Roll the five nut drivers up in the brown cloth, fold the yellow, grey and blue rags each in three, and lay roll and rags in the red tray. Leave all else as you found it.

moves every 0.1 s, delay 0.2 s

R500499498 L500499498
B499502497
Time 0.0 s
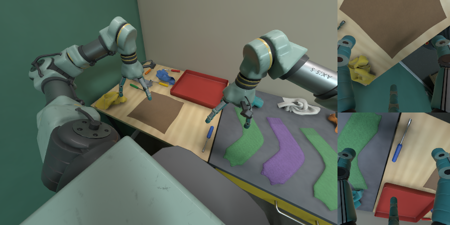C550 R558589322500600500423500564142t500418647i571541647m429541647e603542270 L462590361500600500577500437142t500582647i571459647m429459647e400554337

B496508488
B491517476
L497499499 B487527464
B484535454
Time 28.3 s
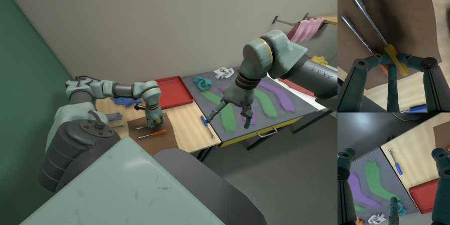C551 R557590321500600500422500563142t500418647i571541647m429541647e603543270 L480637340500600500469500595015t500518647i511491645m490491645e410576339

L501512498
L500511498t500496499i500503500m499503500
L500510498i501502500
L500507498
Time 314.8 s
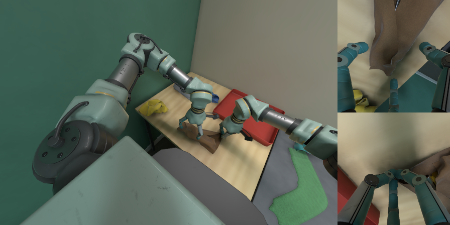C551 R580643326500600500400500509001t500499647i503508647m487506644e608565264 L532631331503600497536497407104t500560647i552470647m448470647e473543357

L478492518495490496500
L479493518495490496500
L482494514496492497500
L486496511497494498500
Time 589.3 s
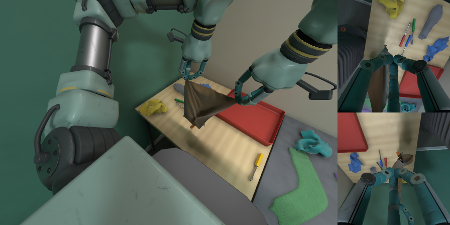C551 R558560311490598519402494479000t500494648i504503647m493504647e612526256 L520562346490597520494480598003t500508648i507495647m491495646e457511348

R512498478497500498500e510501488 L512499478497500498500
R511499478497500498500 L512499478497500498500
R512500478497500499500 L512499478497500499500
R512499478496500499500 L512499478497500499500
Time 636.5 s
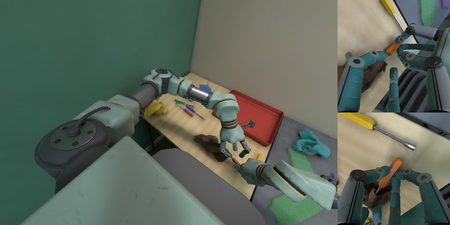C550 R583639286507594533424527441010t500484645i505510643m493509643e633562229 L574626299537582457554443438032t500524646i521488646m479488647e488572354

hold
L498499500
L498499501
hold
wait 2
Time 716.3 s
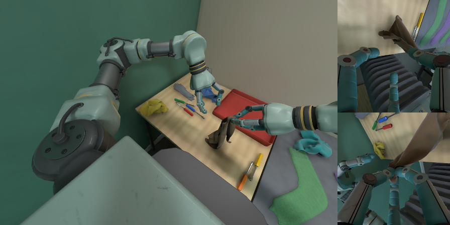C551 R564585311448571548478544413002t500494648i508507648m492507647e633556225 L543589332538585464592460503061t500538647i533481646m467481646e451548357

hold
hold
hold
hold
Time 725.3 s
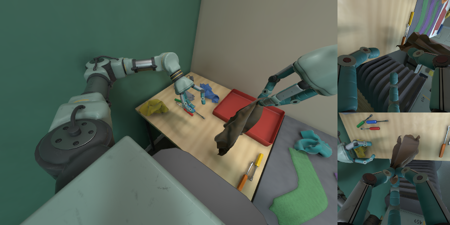C551 R569555306473593526512530405002t500494648i508507648m493507647e623517235 L533600341556565448580442514061t500538647i533481646m467481646e432562352

hold
hold
hold
hold
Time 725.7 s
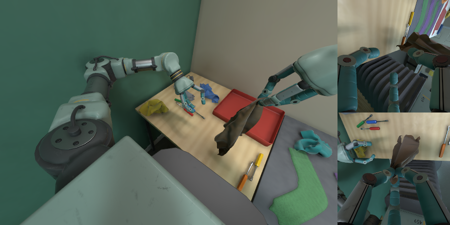C551 R569555306473593526512530405002t500494648i508507648m493507647e623517235 L533600341556565448580442514061t500538647i533481646m467481646e432562352

hold
hold
hold
hold
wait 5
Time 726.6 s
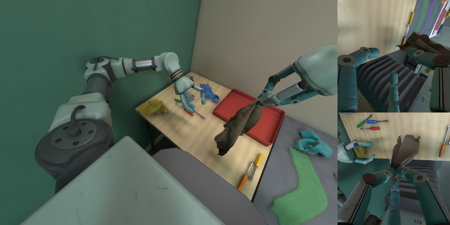C551 R569555306473593526512530405002t500494648i508507648m493507647e623517235 L533600341556565448580442514061t500538647i533481646m467481646e432562352

hold
hold
hold
hold
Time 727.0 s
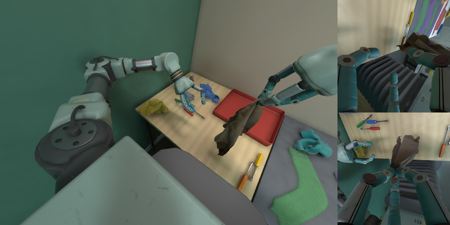C551 R569555306473593526512530405002t500494648i508507648m493507647e623517235 L533600341556565448580442514061t500538647i533481646m467481646e432562352

hold
hold
hold
hold
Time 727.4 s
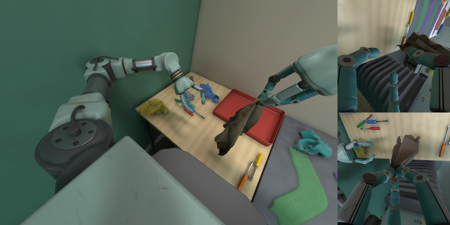C551 R569555306473593526512530405002t500494648i508507648m493507647e623517235 L533600341556565448580442514061t500538647i533481646m467481646e432562352

hold
hold
hold
hold
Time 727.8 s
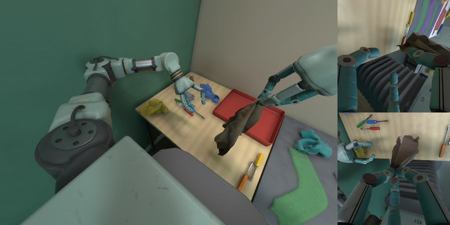C551 R569555306473593526512530405002t500494648i508507648m493507647e623517235 L533600341556565448580442514061t500538647i533481646m467481646e432562352

hold
hold
hold
hold
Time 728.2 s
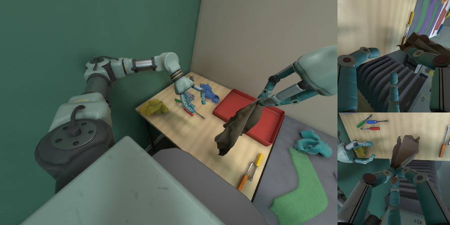C551 R569555306473593526512530405002t500494648i508507648m493507647e623517235 L533600341556565448580442514061t500538647i533481646m467481646e432562352

hold
hold
hold
hold
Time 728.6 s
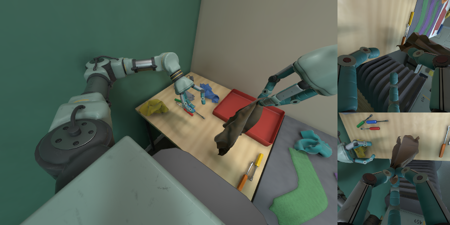C551 R569555306473593526512530405002t500494648i508507648m493507647e623517235 L533600341556565448580442514061t500538647i533481646m467481646e432562352

hold
hold
hold
hold
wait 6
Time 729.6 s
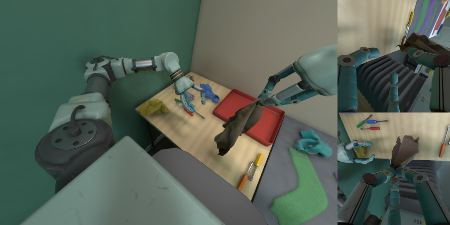C551 R569555306473593526512530405002t500494648i508507648m493507647e623517235 L533600341556565448580442514061t500538647i533481646m467481646e432562352

hold
hold
hold
hold
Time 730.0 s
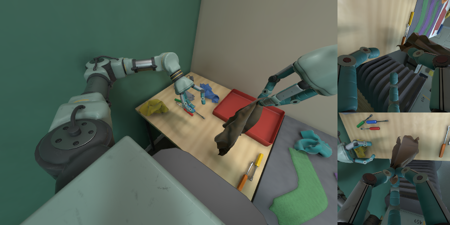C551 R569555306473593526512530405002t500494648i508507648m493507647e623517235 L533600341556565448580442514061t500538647i533481646m467481646e432562352

hold
hold
hold
hold
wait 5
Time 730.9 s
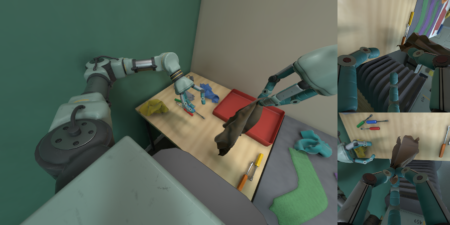C551 R569555306473593526512530405002t500494648i508507648m493507647e623517235 L533600341556565448580442514061t500538647i533481646m467481646e432562352

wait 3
L504499497499500500500t500493500i495503500m505503500
L509498495497501500500t500494500i496502500
L517497491494500500500t500494498i492504498m508505498
L523496489491500501500t500497500i498501500m502501500
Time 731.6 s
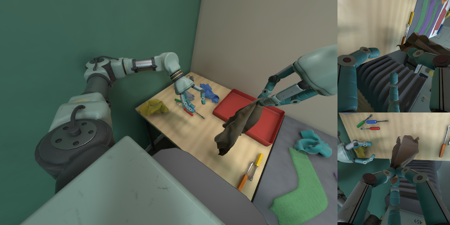C551 R569555306473593526512530405002t500494648i508507648m493507647e623517235 L533600341556565448580442514059t500537647i533481646m467481646e432562352

L527496488490500501500t500496501i497502501m503502501
L528495487489500501500t500498501i498501501m502501501
L528495487489500501500t500497500m503502500
L528495486489499501500t500496499i496502499m504502499
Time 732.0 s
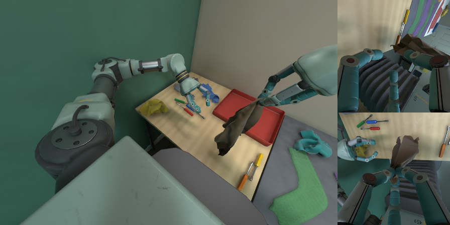C551 R569555306473593526512530405002t500494648i508507648m493507647e623517235 L541599338555560442581444519047t500530646i528484646m473484646e440565354

L528496486489499501500t500488496i487508495m513508495
L528496486490499501500t500498499i497502499m503502499
L528496487490500501500t500493498i491505497m509505497e530507501
L526495488490500501500t500506503i505497503m494496503
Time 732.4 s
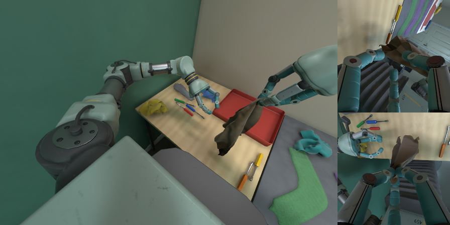C551 R569555306473593526512530405002t500494648i508507648m493507647e623517235 L551598334555552434581448527034t500524645i522487645m478488645e450568356

L521496490492500501500t500505502
L514497492494499501500
L507498495
hold
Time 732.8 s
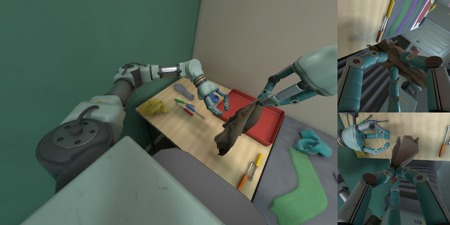C551 R569555306473593526512530405002t500494648i508507648m493507647e623518235 L560597330554544428582453533032t500525646i521488646m479488646e459571356

hold
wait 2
L502500496
L504501493
L505503489
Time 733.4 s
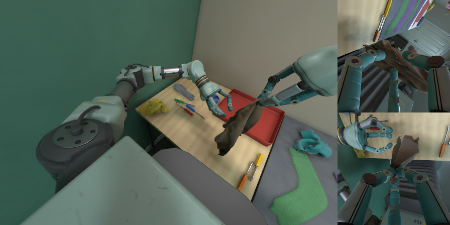C551 R569555306473593526512530405002t500494648i508507648m493507647e623518235 L562596329554542428582455535038t500527647i523487647m476486647e461571356

L506503488
L506504487
L507503488
L506503489
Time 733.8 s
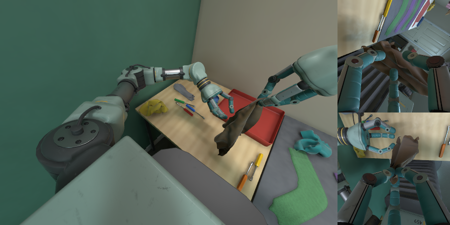C551 R569555306473593526512530405002t500494648i508507648m493507647e623518235 L564598326554542428582455535038t500527647i523487647m476486647e462572356

L505502491
L502501493
L501500496
hold
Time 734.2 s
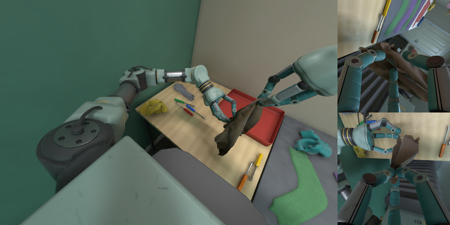C551 R569555306473593526512530405002t500494648i508507648m493507647e623518235 L566599323554542428582455535038t500527647i523487647m476486647e464574355

hold
hold
hold
hold
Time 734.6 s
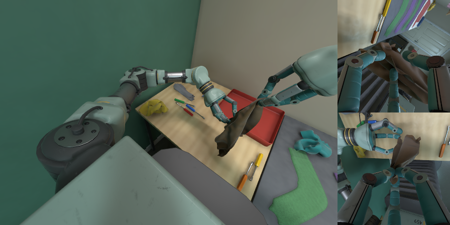C551 R568555306473593526512530405002t500494648i508507648m493507647e623518235 L566599322554542428582455535038t500527647i523487647m476486647e464574355

hold
hold
hold
hold
hold
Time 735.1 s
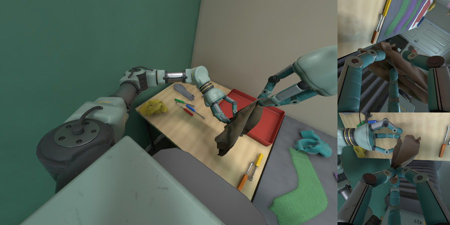C551 R569555306473593526512530405002t500494648i508507648m493508647e623518235 L566599322554542428582455535038t500527647i523487647m476486647e464574355

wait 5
Lt500495500i496503500m505503500
hold
Lt500495500i496503500
Lt500495500i495502500m505503500
Lt500495500i495502500m505503500
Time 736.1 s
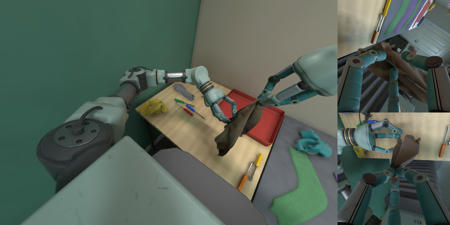C551 R569555306473593526512530405002t500494648i508507648m493507647e623518235 L566599322554542428582455535032t500524647i521488647m479488647e464574355

Lt500495500i495502500m505503500
Lt500495500i495503500m505503500
Lt500495500i495503500m505503500
Lt500495500i495503500m505503500
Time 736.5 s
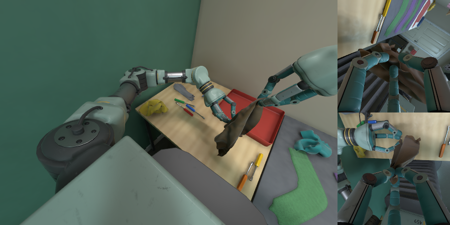C551 R569555306473593526512530405002t500494648i508507648m493508647e623518235 L566599322554542428582455535020t500518647i516491647m485491647e464574355

Lt500495500i495503500m505503500
Lt500495500i495503500m505503500
Lt500495500i495503500m505503500
Lt500495500i495503499m506503499
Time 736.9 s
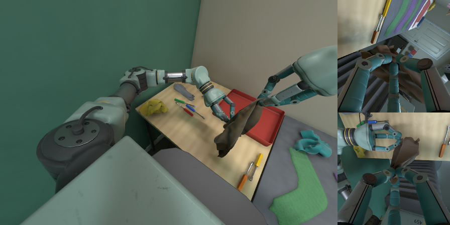C551 R569555306473593526512530405002t500494648i508507648m493508647e623518235 L566599322554542428582455535008t500512647i510494647m490494647e464574355

Lt500495500i494503499m506503499
Lt500494500i494504499m507504499
Lt500493499i493504499
Lt500495497i494504496m507504496
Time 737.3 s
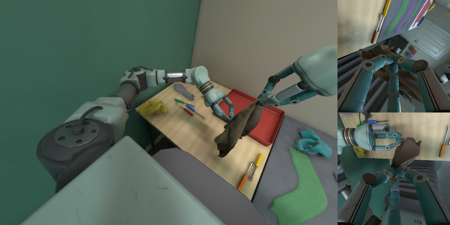C551 R569555306473593526512530405002t500494648i508507648m493508647e623518235 L566599322554542428582455535000t500508648i507496648m493496648e464574355

Lt500490495i488507493m513508493
Lt500486493i483510490m517511489
Lt500485492i482511489m519511488
Lt500485492
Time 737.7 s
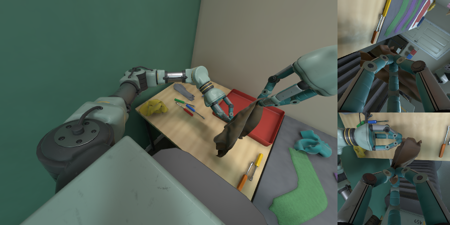C551 R569555306473593526512530405002t500494648i508507648m493508647e623518235 L566599322554542428582455535000t500507648i506496649m494496649e464574355

Li482511488
hold
hold
hold
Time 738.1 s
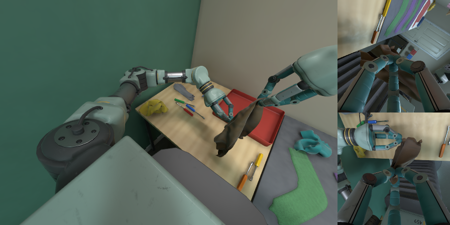C551 R569555306473593526512530405002t500494648i508507648m493508647e623518235 L566599322554542428582455535000t500506648i506496649m495496649e464574355

hold
hold
hold
hold
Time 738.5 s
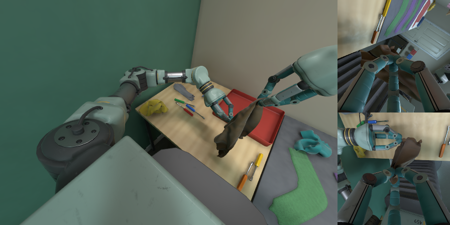C551 R569555306473593526512530405002t500494648i508507648m493508647e623518235 L566599322554542428582455535000t500506648i506496649m495496649e464574355

hold
hold
hold
hold
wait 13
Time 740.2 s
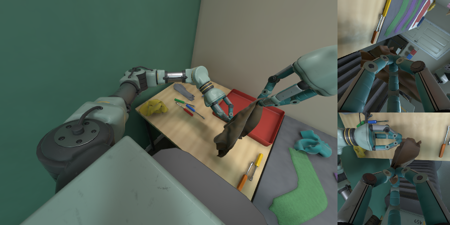C551 R569555306473593526512530405002t500494648i508507648m493508647e623518235 L566599322554542428582455535000t500506648i506496649m494496649e464574355

hold
hold
hold
hold
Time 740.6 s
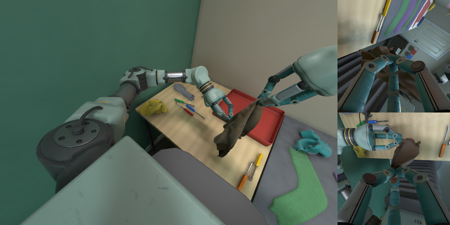C551 R569555306473593526512530405002t500494648i508507648m493508647e623518235 L566599322554542428582455535000t500506648i506496649m494496649e464574355

hold
hold
hold
hold
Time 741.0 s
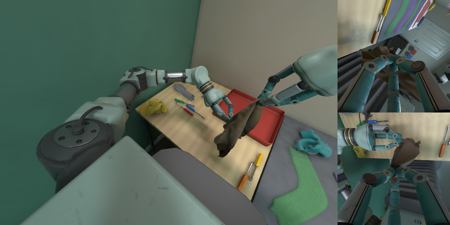C551 R569555306473593526512530405002t500494648i508507648m493508647e623518235 L566599322554542428582455535000t500506648i506496649m494496649e464574355

hold
hold
hold
hold
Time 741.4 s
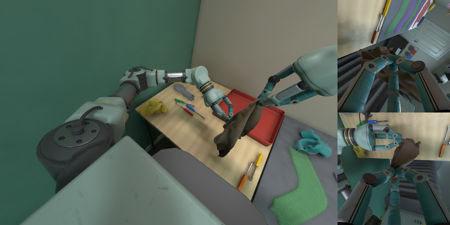C551 R569555306473593526512530405002t500494648i508507648m493508647e623518235 L566599322554542428582455535000t500506648i506496649m494496649e464574355

hold
hold
hold
hold
hold
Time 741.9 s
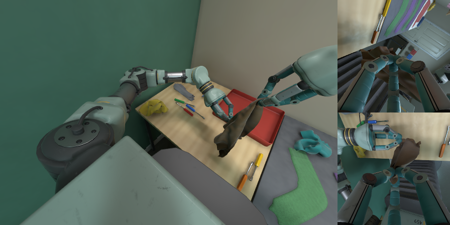C551 R569555306473593526512530405002t500494648i507507648m493508647e623518235 L566599322554542428582455535000t500506648i506496649m494496649e464574355

hold
hold
hold
hold
